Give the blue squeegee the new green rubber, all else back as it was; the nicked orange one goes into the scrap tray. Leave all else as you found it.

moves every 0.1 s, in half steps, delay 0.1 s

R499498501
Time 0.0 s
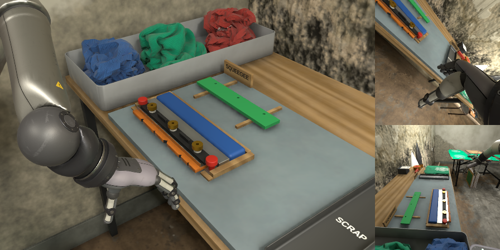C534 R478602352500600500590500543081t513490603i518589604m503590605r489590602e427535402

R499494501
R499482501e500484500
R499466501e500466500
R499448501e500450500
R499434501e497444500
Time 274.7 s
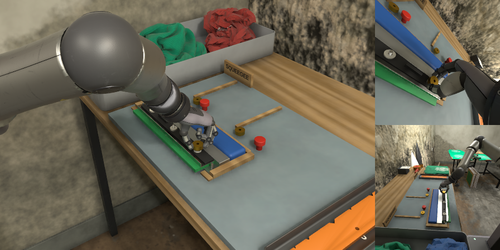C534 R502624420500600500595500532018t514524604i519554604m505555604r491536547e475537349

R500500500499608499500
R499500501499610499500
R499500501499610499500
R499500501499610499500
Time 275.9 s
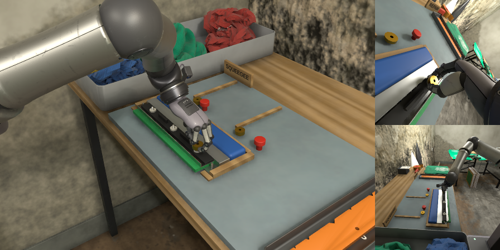C534 R503624420500600500573500432018t514524604i520555605m505555604r491536547e480538375

R500498503500508500500
R500498503500518500500
R500500503500526500500
R500500503500532500500
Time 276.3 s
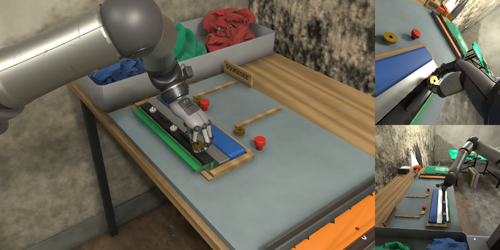C534 R503624421500600500570500429018t514524604i520554605m505555604r491536547e480538375

R500500503500548500500
R500500503500564500500e505520527
R499498501500496500500
hold
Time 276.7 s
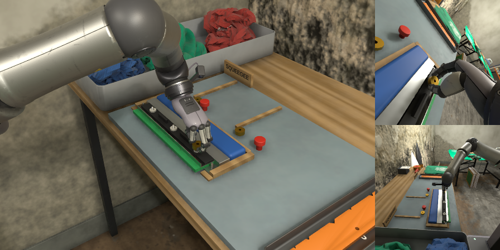C534 R503624421500600500549500413018t511525603i520554604m506556604r491536547e480540379

R497498500
hold
hold
R499500501500508500500
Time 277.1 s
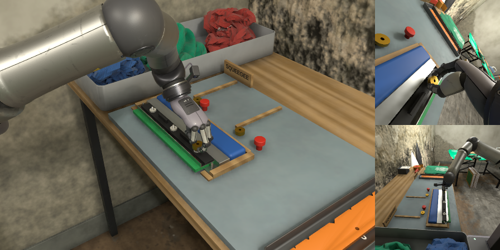C534 R503624421500600500562500421018t514525604i520555605m505555604r491536547e480539378

R499500501500520500500
R499500501500528500500
R499500501500534500500
R499498501500500500500t507527488
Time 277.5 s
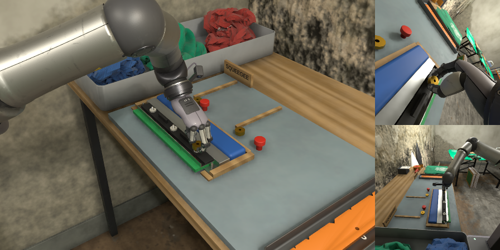C534 R503624421500600500553500415018t512525604i520554605m505555604r491536547e480539379

hold
hold
hold
hold
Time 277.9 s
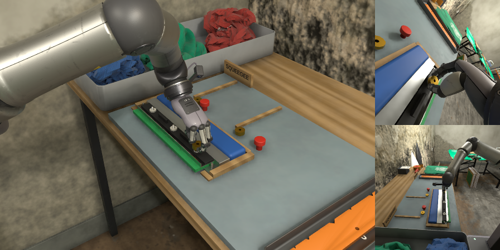C534 R503624421500600500555500416018t513525604i520555605m506555604r491536547e479538379

Rt507526489
Rt503513496i499494498m499494498
R499496501t499500500i500501500m500500501
Rt500498500i500502500m500502500
R499494501t501500500i500501500m501500500
R503484506500494500500t501499500i500501500m500501499
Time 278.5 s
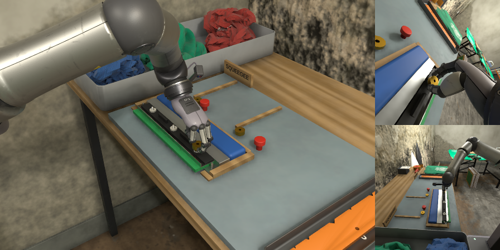C534 R503624421500600500555500417021t512523604i520556605m505557605r491536547e479538379

R510472510500484500500t500497500i500503500m500503500
R525472523500464500500t500492500i500506500m500507500r500499503e497490492
R540480536500444500500t500493500r500498505e500496492
R556490548500424500500m500503500r500498506e501502493
